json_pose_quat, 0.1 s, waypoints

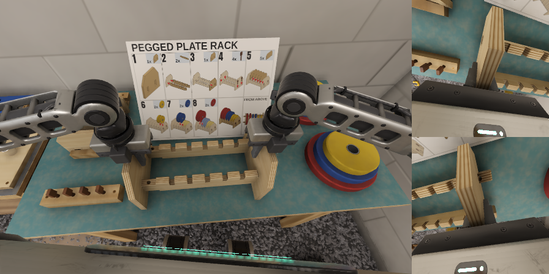R 358 -123 95, -1 7 -100, 15 -99 -7, 15. L 308 196 101, 0 0 -100, 15 -99 0, 15. Base. Head 4 56. Camera 111 5 524, 56 4 -83, 7 -100 0
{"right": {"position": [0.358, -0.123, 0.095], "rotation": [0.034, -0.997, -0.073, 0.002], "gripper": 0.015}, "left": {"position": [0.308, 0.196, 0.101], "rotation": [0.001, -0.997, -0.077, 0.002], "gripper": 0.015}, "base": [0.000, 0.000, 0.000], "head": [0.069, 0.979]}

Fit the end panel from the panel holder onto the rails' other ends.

{"right": {"position": [0.358, -0.122, 0.096], "rotation": [0.035, -0.997, -0.076, 0.001], "gripper": 0.001}, "left": {"position": [0.310, 0.183, 0.102], "rotation": [0.000, -0.997, -0.073, 0.002], "gripper": 0.000}, "head": [0.069, 0.977]}
